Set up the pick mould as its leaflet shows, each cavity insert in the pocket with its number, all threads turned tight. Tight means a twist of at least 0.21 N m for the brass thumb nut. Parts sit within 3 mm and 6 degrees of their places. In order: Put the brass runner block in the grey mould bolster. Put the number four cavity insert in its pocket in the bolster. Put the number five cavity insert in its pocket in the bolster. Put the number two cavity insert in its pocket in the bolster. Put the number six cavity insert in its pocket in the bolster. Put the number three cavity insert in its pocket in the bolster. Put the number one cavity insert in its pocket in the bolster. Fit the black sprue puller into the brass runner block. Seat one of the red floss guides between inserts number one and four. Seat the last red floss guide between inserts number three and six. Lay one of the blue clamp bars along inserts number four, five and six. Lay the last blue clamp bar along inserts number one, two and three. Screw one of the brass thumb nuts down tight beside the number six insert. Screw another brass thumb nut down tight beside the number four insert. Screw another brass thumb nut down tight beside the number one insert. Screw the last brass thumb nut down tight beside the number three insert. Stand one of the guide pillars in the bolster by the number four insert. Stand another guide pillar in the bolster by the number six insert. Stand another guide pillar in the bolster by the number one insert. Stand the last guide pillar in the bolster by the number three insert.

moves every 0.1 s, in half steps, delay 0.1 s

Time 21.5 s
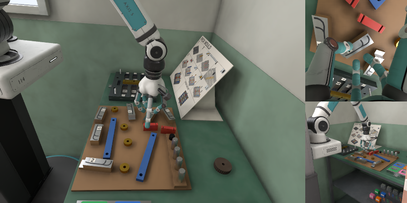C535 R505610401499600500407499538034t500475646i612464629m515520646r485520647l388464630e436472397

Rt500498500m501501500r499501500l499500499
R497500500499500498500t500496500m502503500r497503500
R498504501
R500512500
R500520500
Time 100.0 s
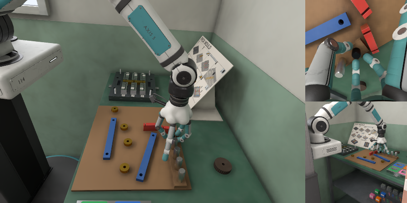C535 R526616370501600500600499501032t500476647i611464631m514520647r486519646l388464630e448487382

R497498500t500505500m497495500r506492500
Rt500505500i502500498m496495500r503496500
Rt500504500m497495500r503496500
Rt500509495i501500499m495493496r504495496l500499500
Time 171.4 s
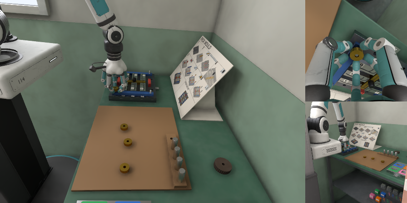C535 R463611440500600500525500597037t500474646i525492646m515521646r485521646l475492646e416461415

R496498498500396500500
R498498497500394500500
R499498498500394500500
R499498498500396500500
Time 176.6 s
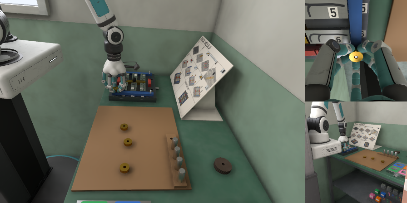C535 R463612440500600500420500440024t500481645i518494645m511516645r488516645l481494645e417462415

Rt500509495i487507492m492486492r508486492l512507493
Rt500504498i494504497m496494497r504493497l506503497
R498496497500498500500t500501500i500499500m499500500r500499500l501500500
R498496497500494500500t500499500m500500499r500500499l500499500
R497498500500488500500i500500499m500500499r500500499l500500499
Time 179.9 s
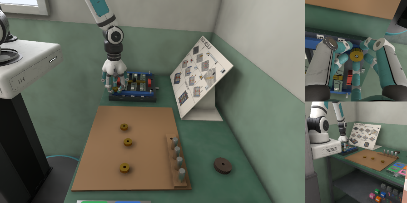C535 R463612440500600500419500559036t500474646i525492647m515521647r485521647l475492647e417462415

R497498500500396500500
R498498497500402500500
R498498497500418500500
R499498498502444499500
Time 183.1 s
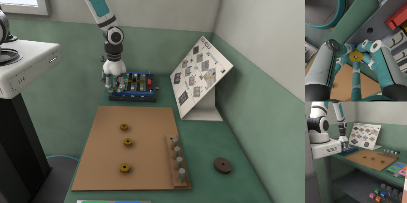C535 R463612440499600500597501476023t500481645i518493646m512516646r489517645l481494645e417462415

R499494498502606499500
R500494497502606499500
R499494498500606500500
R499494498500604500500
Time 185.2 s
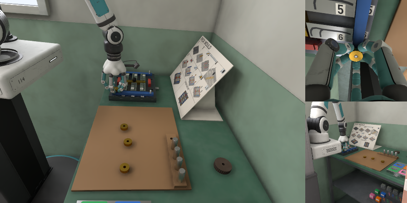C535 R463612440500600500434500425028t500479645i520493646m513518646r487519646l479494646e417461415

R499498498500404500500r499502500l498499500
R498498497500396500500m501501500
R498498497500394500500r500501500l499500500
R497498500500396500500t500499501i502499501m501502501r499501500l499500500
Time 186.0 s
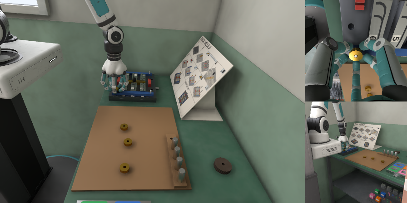C535 R463612440500600500571500429035t500475646i524492646m515521646r485521646l475492646e417462415

R499498498500396500500r499500500
R499498498500394500500
R498498497500394500500
R497498500500396500500
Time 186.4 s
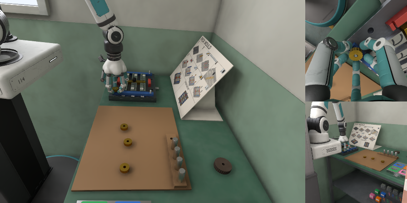C535 R463612440500600500600500501037t500474646i525492647m515521646r485521646l475492647e417462415

R497498500500396500500
R499498498500394500500
R498498497500394500500
R499498498500396500500
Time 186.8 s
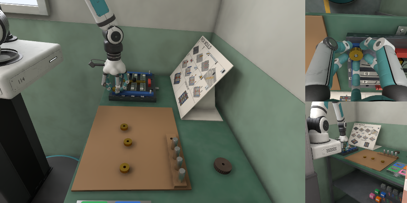C535 R463612440500600500570500572037t500474647i525492647m515521646r484521646l475492647e417461415

R499498498500396500500
R499500498500394500500
R496500498500394500500
R497498500500396500500
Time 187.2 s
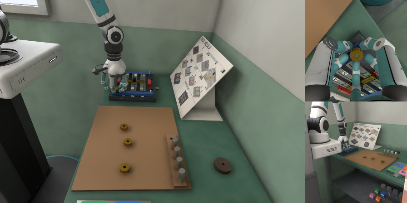C535 R463612440500600500498500600037t500474647i525492647m515521646r484521646l475492647e417462415

R499496498500396500500
R499498498500394500500
R499498498500394500500
R497498500500396500500
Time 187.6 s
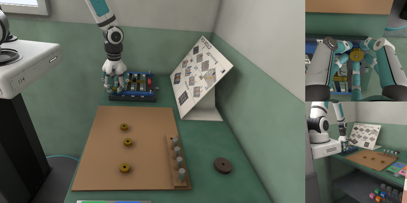C535 R463612440500600500428500569037t500474647i525492647m515521646r484521646l475492647e417462415

R497498500500396500500
R498498497500396500500
R498498497502406499500
R499498498502424499500
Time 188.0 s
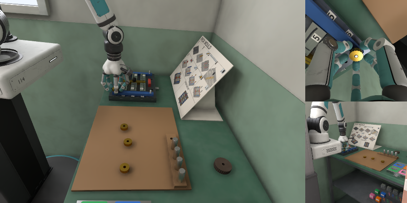C535 R463612440500600500400500499037t500474647i525492647m515521646r484521646l475492647e417462415

R499498498500452500500
R499498498500480500500
hold
hold
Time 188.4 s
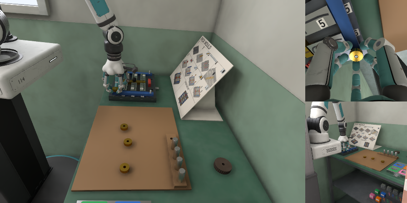C535 R463612440500600500405500469037t500474647i525492647m515521646r484521646l475492647e417462415

R496498498500502500500l501500500
R496498498500504500500t500504500i496501500m498497500r502497500l504501500
R496498498500508500500t500505500i495502500r503496500l505502500
R499498498500514500500t500505500i495502500m498496500l505502500
R499498498500534500500t500504500i496502500m498496500r503496500
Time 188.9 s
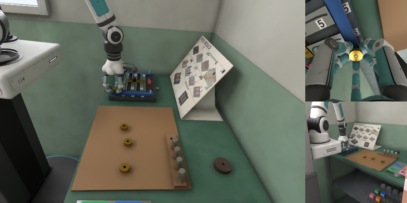C535 R463612440500600500404500473032t500477647i522492647m514520646r486520646l478493647e417461415

R499500498500558500500t500503498i495502497m497496498r503496498l506502497
R498500497500580500500t500507496i489504493m493491494r507490494l513503493
R498498497500596500500t500508495i487505492m492490493r507489493l515504492
R497498500500604500500t500509495i487505492m492490493r507488492l515504491
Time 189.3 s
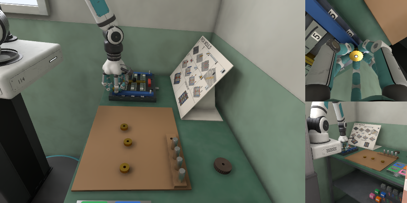C535 R463612440500600500401500513026t500480646i519493646m513517646r488517646l480494647e417462415

R497496500500606500500t500511494i484506490m490487491r510485490l519505489
R499496498500606500500t500514493i480508488m488484489r511483488l522506487
R499496498500604500500t500515492i479508487m487483488r512482487l523506486
R499496498500604500500t500514492
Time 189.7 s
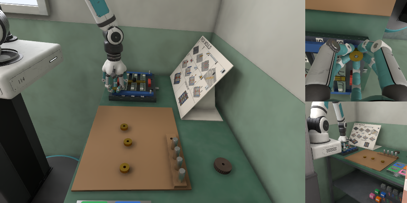C535 R463612440500600500439500579024t500481645i519493645m512516645r489517645l481494646e417462415

R499496498500606500500i480508487r511482487l522506486
R499496498500606500500i480508488m488484488r510482488l521506487
R499496498500606500500t500513493
R499496498500604500500
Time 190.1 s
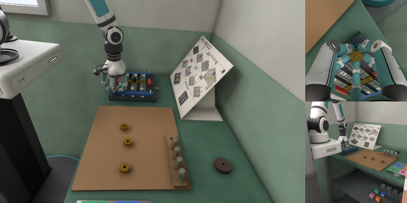C535 R463612440500600500513500599024t500481645i519493645m512516645r489517645l481494646e417462415

R499496498500604500500
R499496498500606500500
R499496498500606500500
R499496498500606500500
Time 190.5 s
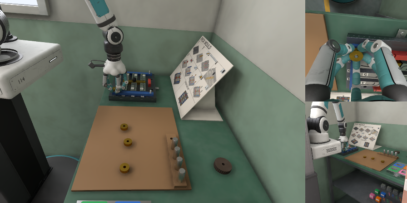C535 R463612440500600500580500561024t500481645i519493645m512516645r489516645l481494646e417462415

R499494498500606500500i481509488m488485489
R499494498500604500500
R499496498500604497500
R499496498500606497500
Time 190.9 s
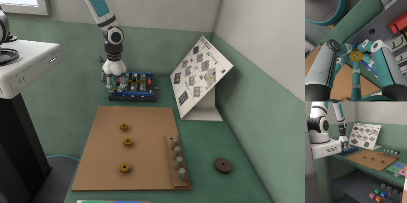C535 R463612440499600500599501486024t500481645i519493645m512516645r489516645l481494646e417462415

R499494498500606500500
R499494498500606500500
R499494498500606500500
R499494498502604499500
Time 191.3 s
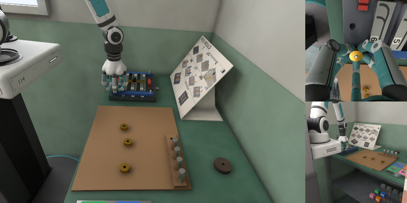C535 R463612440500600500560500420024t500481645i519493645m512516645r489516645l481494646e417462415

R498494497500604500500
R498494497500606500500
R499494498500606500500m489484489r509483488l520507487
R498494497500604500500
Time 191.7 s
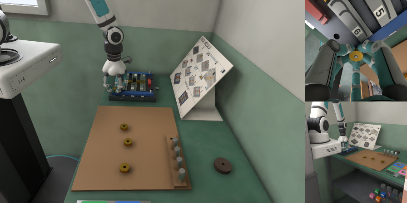C535 R463612440500600500485500401024t500481645i519493645m512516645r489516645l481494646e417462415

R498494497500592500500
R498494497499576498500
R498494497499548498500
R499494498500520500500
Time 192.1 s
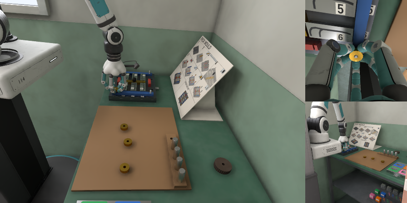C535 R463612440500600500426500433024t500481645i518494645m512516645r488516645l481494646e417462415

hold
Ri482509489r510483489
Rt500511494i485507491m492487491r508485491l518506490
Rt500505497i493503496m496494496r504493496l508503496
R498494497500498500500t500499500i500499500m500499500r500500499l500500501
R498494497500494500500m500501500r500501500l499500500
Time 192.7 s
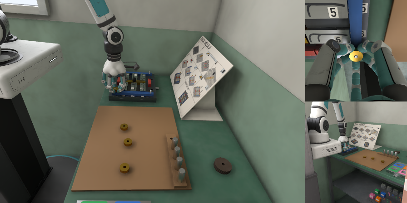C535 R463612440500600500420500440024t500480645i519494645m512517645r488517645l480494646e417462415

R496496498500488500500i501500500
R497496500500472500500t500500499m501500500r500500499l500500499
R497498500500450500500t500499500i502500500m501501500r499501500l499500499
R499498498500428500500t500498499i502499499m502502499r498502499l498499499
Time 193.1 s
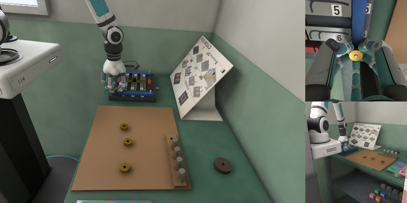C535 R463612440500600500427500431028t500478646i520493646m513518646r487518646l478494647e417461415

R498498497500412500500t500498500r499502500
R498498497500404500500t500498500i502499500m501501500l498499500
R497498500500400500500t500498501i502500501m501501501r500501501
R497498500500400500500t500498501i502500501r499501501l498499500
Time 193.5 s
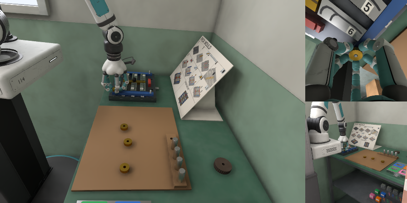C535 R463612439500600500481500402032t500476645i522492645m514520645r486520645l477493646e417461415

R499498498500402500500t500498501i502500501m501501501r499501501l499499501
R499498498500402500500
R499498498500400500500
R498498497500400500500
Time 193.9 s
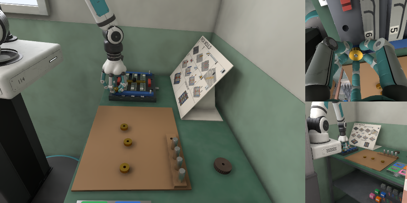C535 R463612440500600500553500415036t500474646i524492646m515521646r485521646l475492647e417462415

R498498497500400500500
R499498498500402500500
R497498500501402502500
R497498500501400502500
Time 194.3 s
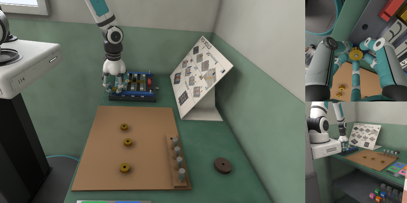C535 R463612440500600500596500474036t500474646i524492646m515521646r485521646l475492647e416461415

R499500498500400500500
R499500498500402500500
R499498498500402500500
R499496498502400499500
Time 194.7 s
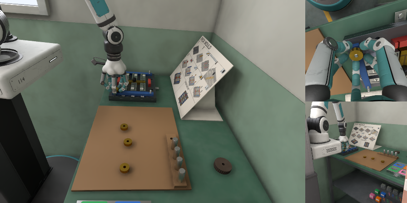C535 R463612440500600500589500546036t500474646i524492646m515521646r485521646l475492647e417462415

R499498498502400499500
R496498498500412500500
R496498498500426500500
R499498498500452500500
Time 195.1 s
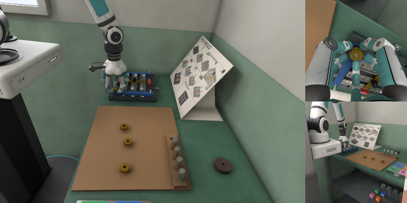C535 R463612440500600500537500593036t500474646i524492646m515521646r485521646l475492647e417462415

R499498498500480500500
hold
hold
R499498498499502498500t500502500i498500500m499499500r501499500l503501499
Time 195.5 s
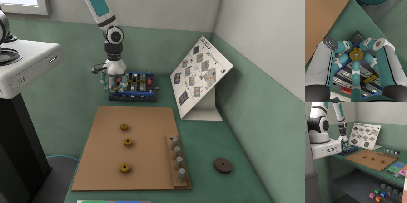C535 R463612440500600500515500599036t500474646i524492646m515521646r485521646l475492647e417462415

Rt500505500i496501500m498497500r503497500l505502499
R497498500500506500500l505502500
R496498498500512500500t500505500i496502500m498497500r503497500l504502500
R498498497500522500500t500501500i496501500m497496500r502496500l503501500
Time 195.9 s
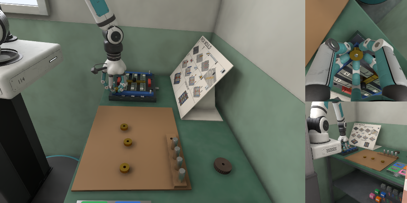C535 R463612440500600500517500598030t500478647i522493646m514519646r487519646l479493646e417462415

R499498498500534500500t500503498i496501498m498497498r502496498l505501498
R499498498500550500500t500509495i488504493m492490493r507489493l513503493
R499498498502568499500t500513493i484506490m490487490r509486490l517504490
R499498498502584499500t500512494r509487491
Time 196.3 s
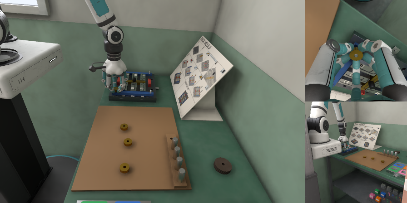C535 R463612440500600499542501591026t500479646i519493646m513517646r488517646l480494646e417462415

R499496498500596500500t500513493i483507489m488486490r510485490l519504489
R499496498500602500500t500515492i480508487m486484488r512483488l522505487
R499496498500602500500t500517490i477509485m484482486r513480485l525505484
R499496498502602499500t500518489i476509484m484481484r514479484l526506483
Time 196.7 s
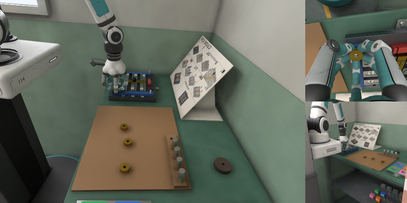C535 R463612440500600500590500543024t500480646i519493645m513516645r489516645l481495646e417462415

R499496498502602499500
R499496498500602500500m484482485
R499496498500602500500
R499496498500596500500
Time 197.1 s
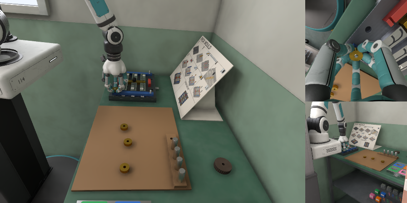C535 R463612440500600500595500469023t500480645i518493645m512516645r488516645l481495646e417462415

R499494498500586500500
R498494497500574500500t500515492i480508487m485485488r513482487l523504486
R499496498500564497500t500513493i483509489m487487490r510484489l521501488
R499496498500556497500t500515492i481512487m484486488r509481488l523500486
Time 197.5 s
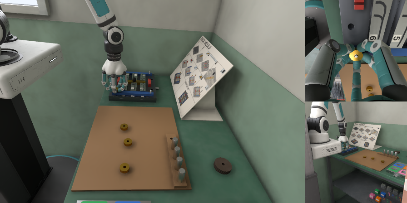C535 R463612440499600500557500418023t500481645i518491645m513515645r491517645l481497645e417462415

R499494498500550500500t500517490i479514485m482484486r509479486l526499484
R499496498500544500500t500518490i478515484m481484485r510477485l528499483
R499496498500538500500r509477485l528498483
R499494498500528500500i479516484
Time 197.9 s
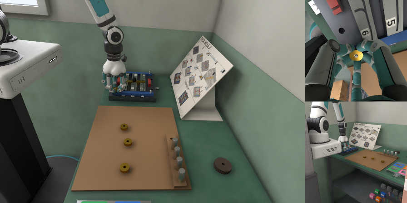C535 R463612440500600500523500403023t500481645i518491645m514515645r491517645l481497645e417462415

R499496498500518500500
R499496498499512498500i479517484m480484485r508476485l528497483
R500494497499512498500
R500496497500514500500t500517490i480518484m480485485r507475485l527500483
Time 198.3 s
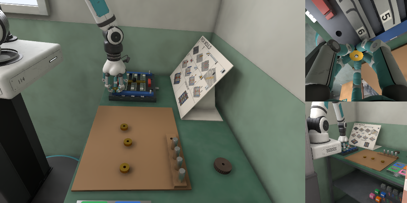C535 R463612440500600500509500400023t500481645i518491645m514515645r492518645l482494645e417462415

R499496498502514499500l524506484
R498496497502512499500r506475484l523508484
R498496497500512500500
R499496496500512500500
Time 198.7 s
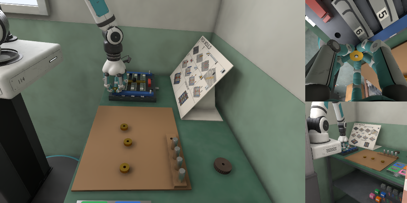C535 R463612440500600500501500400023t500481645i518491645m513515645r491518645l483491645e417462415

R499496496500512500500i481518484r505473484
R498496497500512500500
R498496497500510500500
R498496497500510500500i481519485m480484485r505472484l524508484
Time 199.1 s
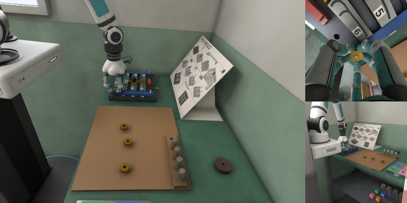C535 R463612440500600500493500400023t500481645i517492645m513515645r491518645l483491645e417462415

R498496497500512500500
R498496497500512500500
R498496497500510500500i482520485r504471483l524508484
R498496497500510500500
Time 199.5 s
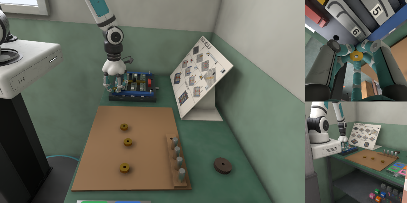C535 R463612440500600500487500401023t500481645i517492645m513515645r491518645l483492645e417462415

R498496497500510500500
R499498498500500500500t501516491i483521485r503471483l524509484
hold
hold
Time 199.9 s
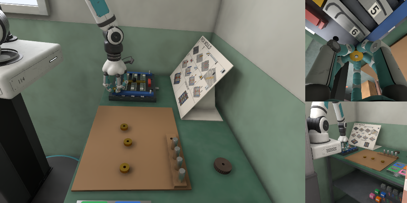C535 R463612440500600500485500401024t500482645i518492645m513516645r490518645l483492645e417462415

hold
hold
R498498497500502500500t501513493i482515487m484483487r507474484l522509486
R498498497500500500500t500506497i493508496m491493495r502487495l510504495
R498498497502496499500t500500499i500501500m499500500r500500501l501500500
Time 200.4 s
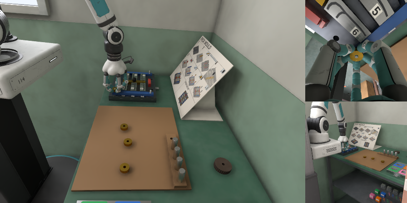C535 R463612440499600500487500401024t500482645i518493645m513516645r489517646l483492645e417462415

R498498497502488499500t500499500i501500500m500501500r499500500l499500500
R498498497500468500500r499500499
R497500500500446500500t500500499i501501499m500501499r499500499l500501499
R497500500500432500500t500499499i501500499m501501499r499502499l499501499
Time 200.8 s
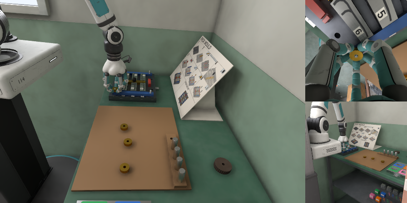C535 R463612440500600500505500400028t500479646i520492646m514518646r487518646l481491646e417462415

R498498497500428500500t500497499i503499499m502502499r499503499l497500499
R499498498500426500500r499503500
R499498498502426499500t500499500m501501500r500501500
R499498498502428499500t500498501i502500501m500501501r499500501l498500501
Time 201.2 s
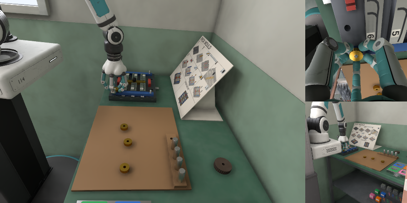C535 R463612440499600500556500417033t500477645i522492645m515520645r486521645l479491645e417462415

R499498498500438500500r499500501l497501502
R497498500500462500500t500498502i502500502
Rt500498501m500501501
hold
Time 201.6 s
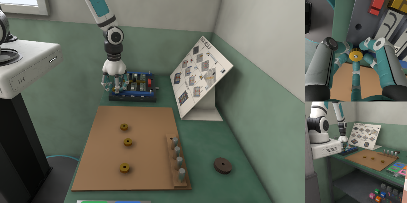C535 R463612440500600500583501444035t500475646i524492646m515520646r485521646l476491647e417462415

hold
R499496496t500504500i497501500m498498500r501497500l504502500
Rt500505500i495502500m497496500r502496500l505502500
Rt500505500i495502500l505502500
R499498498500504500500t500504500i495502500m497496500r503496500l504502500
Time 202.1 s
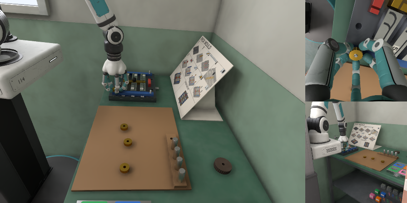C535 R463612440500600501582501443030t500478647i522493647m514519647r486519646l479493647e417462415

R499498498500516500500t500503499i496502498m498497499r502497499l505502498
R499498498500528500500t500509495i487504492m493490493r507490493l514504492
R499498498500534500500t500514492i480507487m488484488r511484488l521506487
R499498498500536500500l520505488
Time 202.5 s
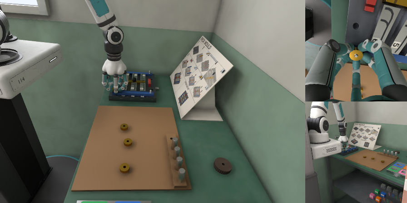C535 R463612440499600500573501432025t500480646i519493646m513516646r489517646l481495646e417462415

R499496498499536498500t500515491i480508487m486485488r510482488l522504487
R499496498499536498500t500516491i479510486m483485487r509480488l523502486
R499496498500536500500t500516490i479512485r509480487l524501485
R499496498502534499500t500517490i479513485m480486486r509478486l526499485
